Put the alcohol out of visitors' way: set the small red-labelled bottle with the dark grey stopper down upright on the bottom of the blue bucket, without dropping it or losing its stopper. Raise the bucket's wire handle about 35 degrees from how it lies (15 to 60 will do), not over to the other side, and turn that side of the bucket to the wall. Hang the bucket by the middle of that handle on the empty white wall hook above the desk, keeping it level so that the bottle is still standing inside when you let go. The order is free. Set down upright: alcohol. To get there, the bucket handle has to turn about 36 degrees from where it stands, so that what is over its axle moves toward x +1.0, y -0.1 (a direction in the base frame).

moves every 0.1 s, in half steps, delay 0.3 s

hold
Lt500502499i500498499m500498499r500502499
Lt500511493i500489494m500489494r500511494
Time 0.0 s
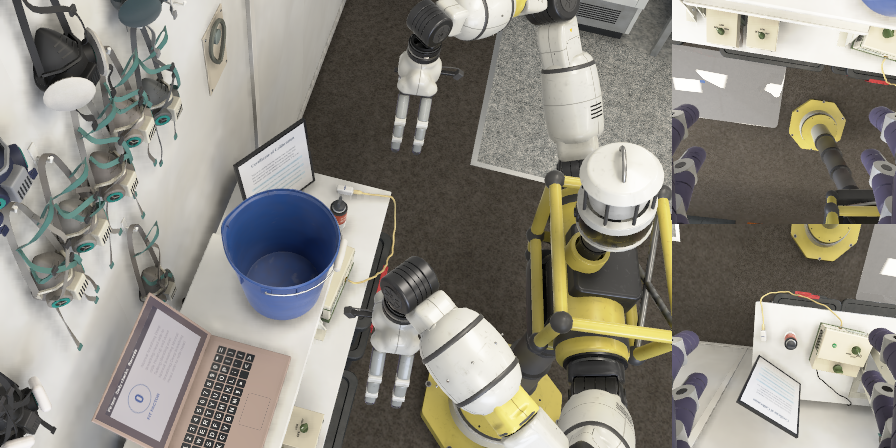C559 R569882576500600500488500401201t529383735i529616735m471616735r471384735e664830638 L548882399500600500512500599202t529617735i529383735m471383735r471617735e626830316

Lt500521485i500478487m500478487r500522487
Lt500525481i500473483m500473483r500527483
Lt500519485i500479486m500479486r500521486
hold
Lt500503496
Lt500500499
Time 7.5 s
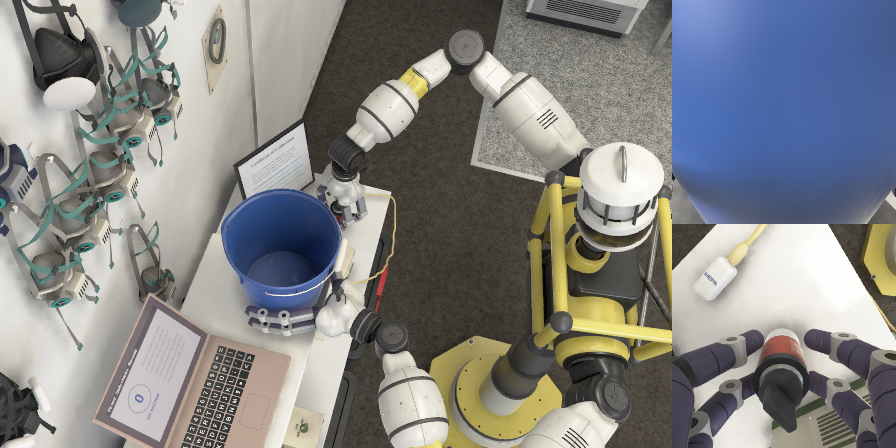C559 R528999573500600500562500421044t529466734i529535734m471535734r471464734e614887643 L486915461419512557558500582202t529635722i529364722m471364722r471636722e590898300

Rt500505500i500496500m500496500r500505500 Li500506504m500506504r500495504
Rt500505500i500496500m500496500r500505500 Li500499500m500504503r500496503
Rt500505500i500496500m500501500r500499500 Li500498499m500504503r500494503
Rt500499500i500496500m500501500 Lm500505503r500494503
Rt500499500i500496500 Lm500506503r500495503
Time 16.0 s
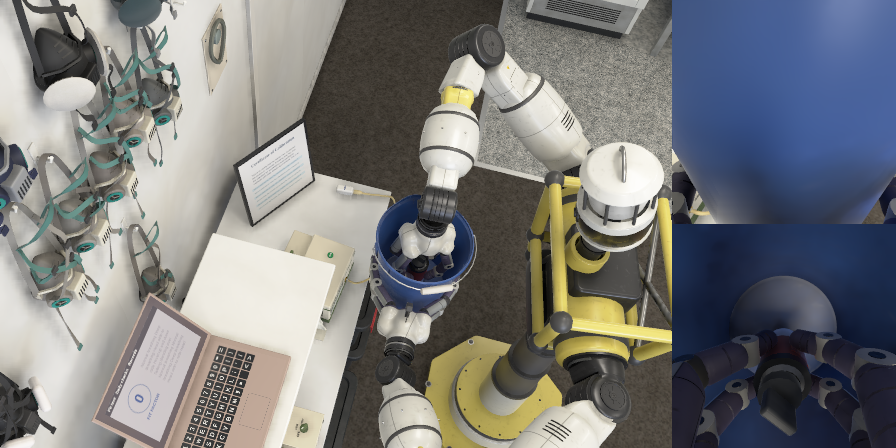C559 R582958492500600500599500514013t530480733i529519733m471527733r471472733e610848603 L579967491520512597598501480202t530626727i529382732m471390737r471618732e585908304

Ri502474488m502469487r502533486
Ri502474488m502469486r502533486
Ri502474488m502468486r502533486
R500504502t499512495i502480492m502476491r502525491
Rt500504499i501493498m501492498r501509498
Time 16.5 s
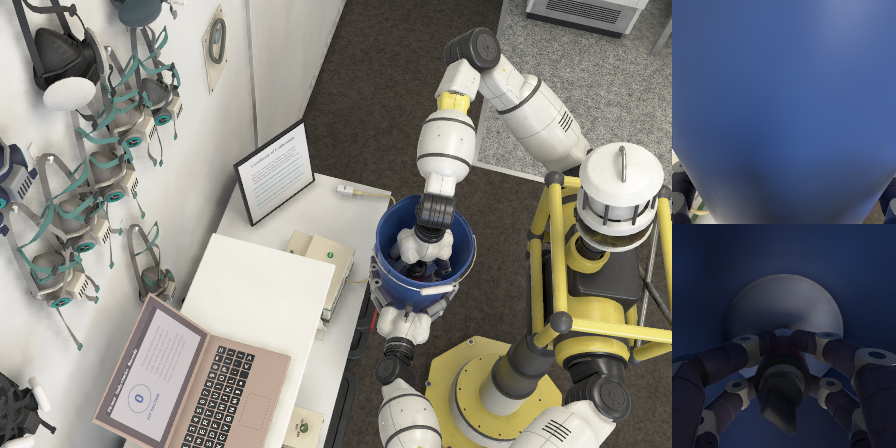C559 R582963492500600500599500514013t530480733i529519733m471527733r471472733e610849603 L579967491520512597598501480202t530626727i529382732m471390737r471618733e585908304

Rt500499500i500501500m500501500r500499500
Rt500497500i500503500m500503500r500497500
Rt499495500i500504500m500504500r500496500 Lt500486505i500525507m500538507r500458510
Rt499478500i500522500m500518500r500482500
Rt499468501i500538500m500533500r500467500
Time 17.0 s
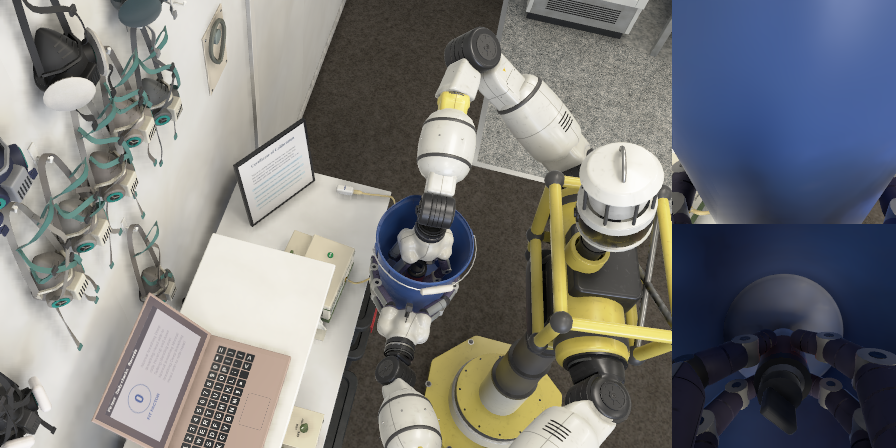C559 R582962492499600499599501514017t531479733i529521733m471529734r471470734e610849603 L579967491520512597598501480202t530626727i529382732m471390737r471618733e585908304

Rt500472500i500530500m500524500r500475500
Rt500487501i500514501m500509501r500492501
Rt500498501
Rr500505501
Rt500501500i500499500r500503500
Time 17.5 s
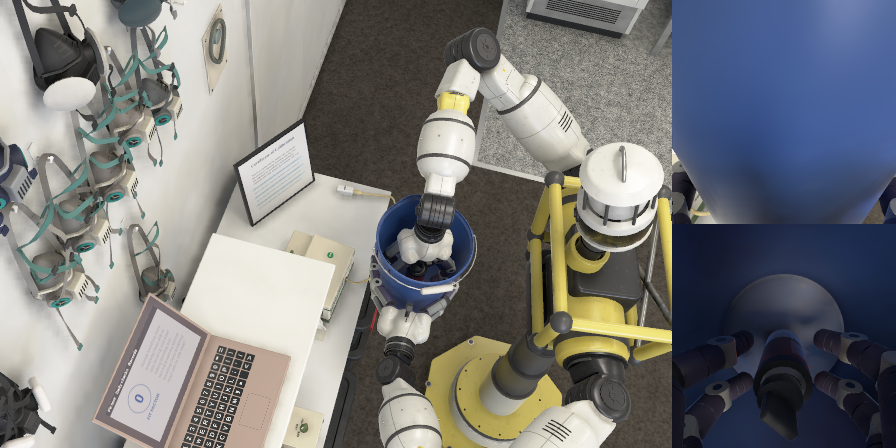C559 R582963492500600500599500514086t530445734i529556734m471557734r471441734e609850603 L579967491520512597598501480202t529626727i529382732m471390737r471618733e585908304

hold
hold
hold
hold
R502496500
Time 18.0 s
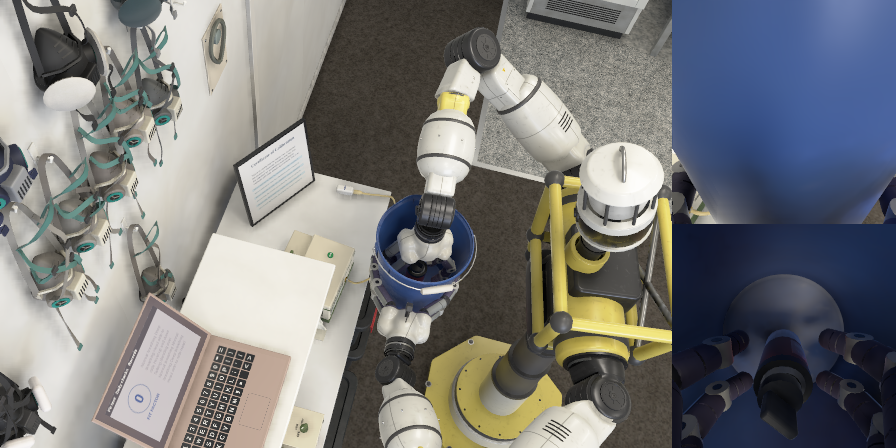C559 R582963492500600500599500514083t530446735i529555734m471555735r471446735e609849603 L579967491520512597598501480202t529626727i529382732m471390737r471618733e585908304

R502476500 Lt500487505i500524507r500457510
R500450500e515482504
R500418500e525470503
R500396498e531464502
R500386498e532464500
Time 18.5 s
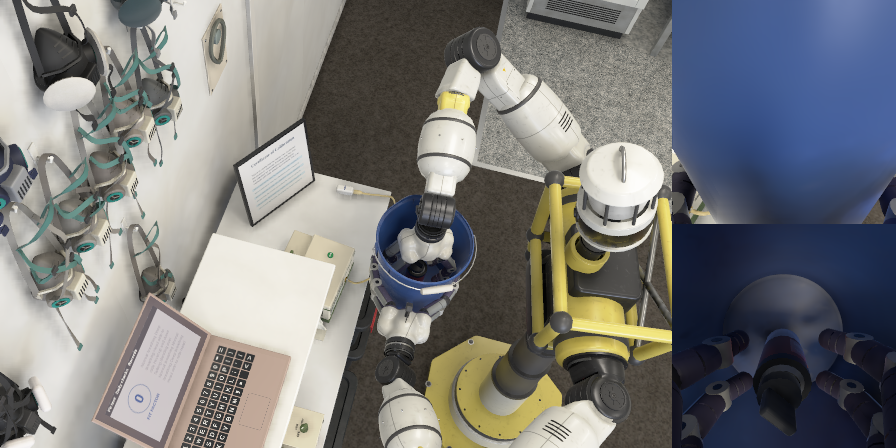C559 R582960492499600500599501514083t530446735i529555734m471555735r471446735e611848604 L579967491520512597598501480202t529626727i529382732m471390737r471618733e585908304

R500384500e532466496
R502384500e529466494
R502384500e527466490
R500386500e526466486
R498388502e527470488
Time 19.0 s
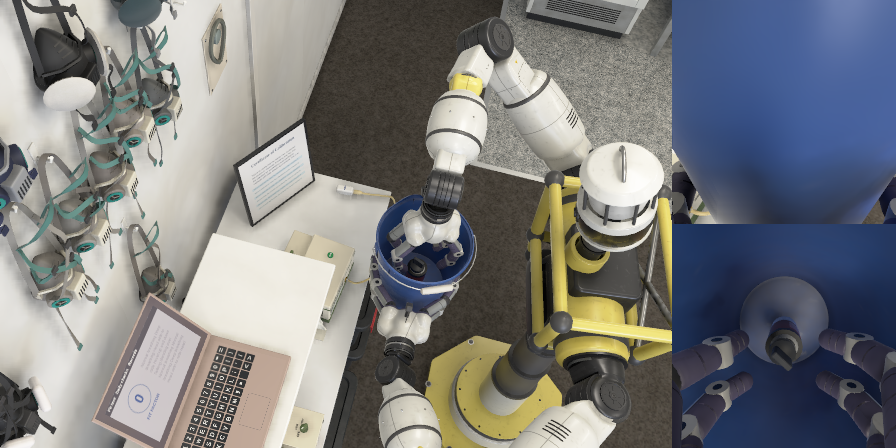C559 R582933492499600499599501514083t530446735i529555734m471555735r471446735e619839605 L579967491520512597598501480202t529626727i529382732m471390737r471618733e585908304

R496400519494500499500e526484515
R493416539488500498500e531498550
R488444572477502497500e541518593 Lr500456510
R482462593469504496500e545546627
R480472608463506495500e546572647
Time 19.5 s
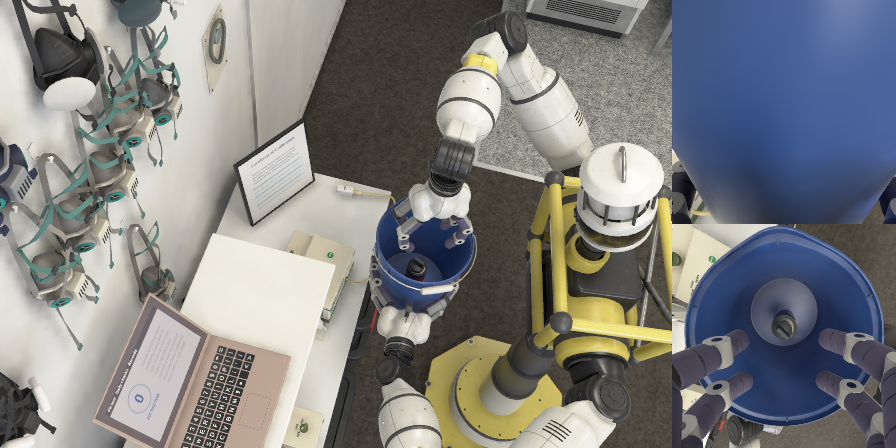C559 R582905494499600496599501514083t530446735i529555734m471555735r471446735e627834608 L579967491520512597598501480202t529626727i529382732m471390737r471618733e585908304

R481476612461506495500e546586643
R481476610461504493500e548590633
R482478605463504495500e550590614
R480480604465504495500e550590598
R478478608463504495500e553592592
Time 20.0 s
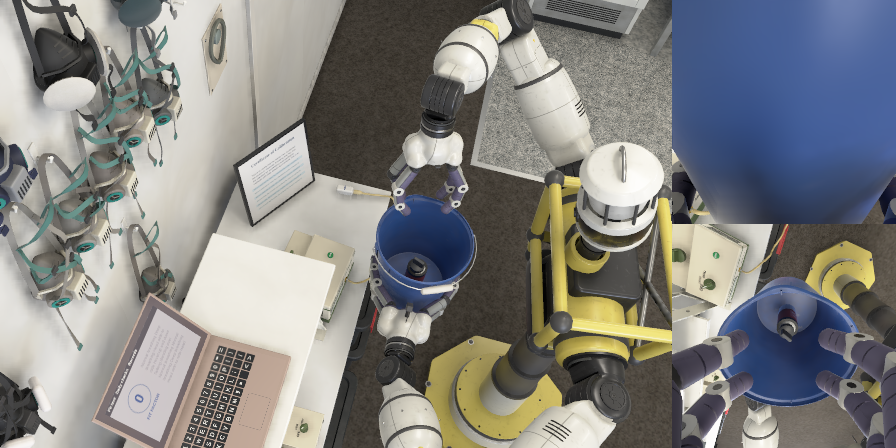C559 R577894520502593464599502510083t530446735i529555734m471555735r471446735e640851643 L579967491520512597598501480202t529626727i529382732m471390737r471618733e585908304

R483482597461504493500e551588580 L498484502
R486490579461504493500e547582566 L497464505
R494502545463502495500 L493442507
R497508521461500497500 L491426507
R499512506461500497500 L489418510t501488504i499523506m499539507r499455510
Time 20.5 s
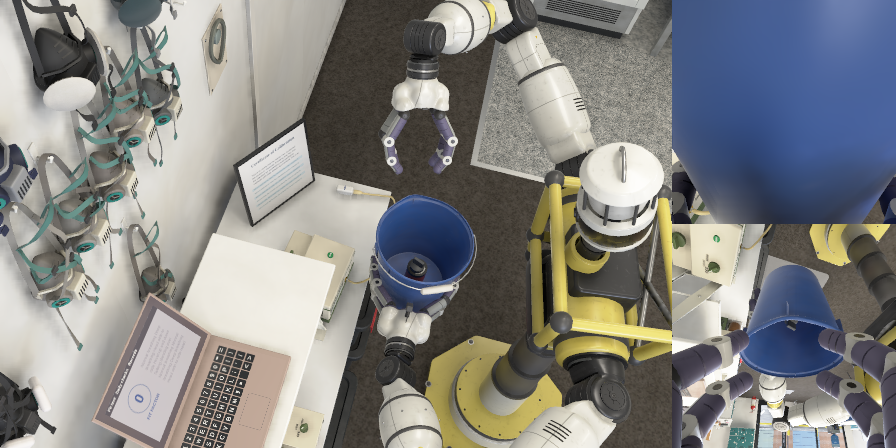C559 R573889543503577436600501506083t530446735i529555734m471555735r471446735e653875666 L579965492520512597598501480202t529626727i529382732m471390737r471618733e585906304

R499516504459500495500 L489416510
R500514502459500495500e535566532 L489420508
R500516502459500497500 L489422508502500500500
R502512500466500499500e521566521 L493438507
R500510500473500498500e508568515 L495454505
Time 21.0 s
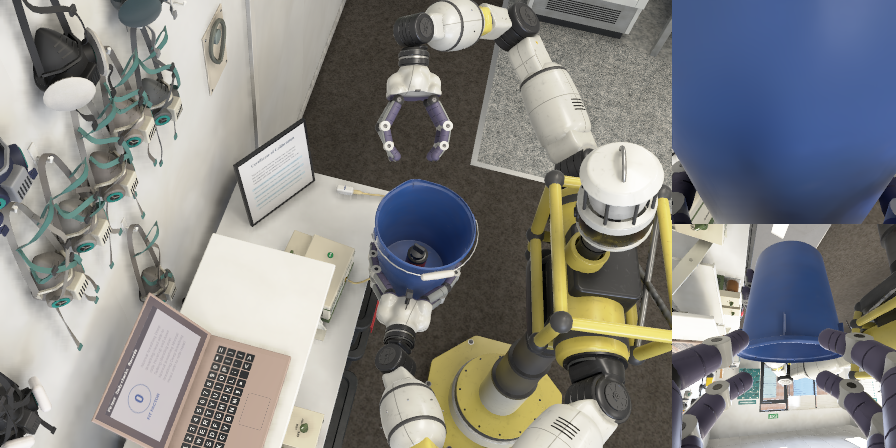C559 R572890546505551414600501506083t530446735i529555734m471555735r471446735e662894676 L577946494520513597598500480202t530626727i529382732m471390737r471618733e588891305

R500508498481500496500e497564508 L494466503
R500506500484500498500e493564505 L494468503
R500504500484498498500e490566503 L497466505
R500506500484498498500e492568503 L497466505
R500508498484498498500e494566503 L496468503
